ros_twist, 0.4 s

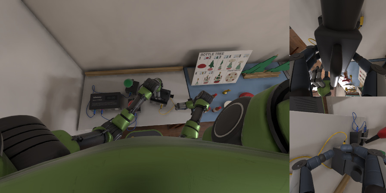R 315 -271 104, 0 78 -62, 1 62 78, 14, tips 0 -16 129, 12 15 131, -12 15 131. L 439 -156 152, -11 -28 -96, 94 -34 0, 68, tips 0 40 143, 12 -45 147, -12 -46 147. Base. Camera 92 -8 983, 36 -3 -93, -9 -100 0

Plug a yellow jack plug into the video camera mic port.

right_twist: {linear: {x: 0.000, y: 0.000, z: 0.000}, angular: {x: 0.00, y: 0.00, z: 0.00}}
right_gripper: {position: 0.013}
right_thumb: {thumb_x: 0.000, thumb_y: 0.000, thumb_z: 0.000}
right_index: {index_x: 0.000, index_y: 0.000, index_z: 0.000}
right_middle: {middle_x: 0.000, middle_y: 0.000, middle_z: 0.000}
left_twist: {linear: {x: -0.010, y: 0.006, z: 0.002}, angular: {x: 0.01, y: 0.00, z: 0.14}}
left_gripper: {position: 0.054}
left_thumb: {thumb_x: 0.000, thumb_y: 0.000, thumb_z: 0.000}
left_index: {index_x: 0.000, index_y: 0.000, index_z: 0.000}
left_middle: {middle_x: 0.000, middle_y: 0.000, middle_z: 0.000}
cmd_vel: {linear: {x: 0.000, y: 0.000}, angular: {z: 0.000}}
